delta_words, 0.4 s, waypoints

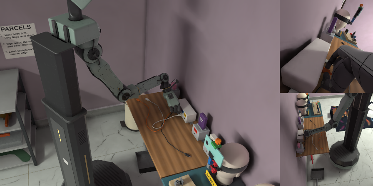R 286 1224 1402, 23 97 -2, 27 -9 -96, 4, tips 21 38 128, 24 69 131, 8 54 77, -13 51 68. Base. Camera 1244, 1 60 80, 100 -2 0

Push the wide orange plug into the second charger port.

R right 6 down 1 away 2 tipaway 1 cw 3 tipleft 1 close 4t505520490i504481489m500500499r500500500 B500500500
